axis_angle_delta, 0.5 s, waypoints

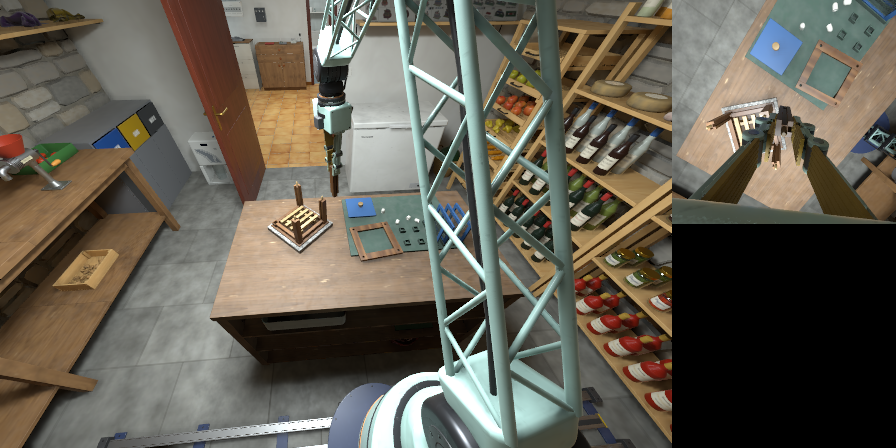R 829 151 1216, 0 -2 -100, -89 -45 1, 25. Base. Head -5 47. Camera 59 204 1707, 68 -6 -73, -8 -100 0

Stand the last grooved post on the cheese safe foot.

position: 2.0 19.5 -0.8; rotation: 0.08 -0.01 1.00 12.1; gripper: 0.1
base: 0.0 0.0 0.0
head: -0.1 0.0
